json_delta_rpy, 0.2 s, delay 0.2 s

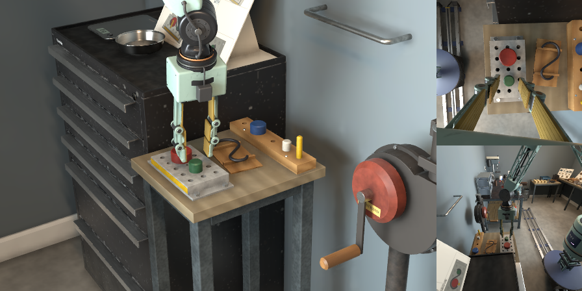R 745 -45 59, 3 17 -99, 98 -18 0, 54. Camera -7 -1423 858, 45 77 -45, 85 -52 -3

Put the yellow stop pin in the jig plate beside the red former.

{"arm": {"position": {"x": 37.4, "y": -12.8, "z": 10.8}, "rotation": {"roll": -1.4, "pitch": 0.6, "yaw": -4.9}, "grip": 0.23}}
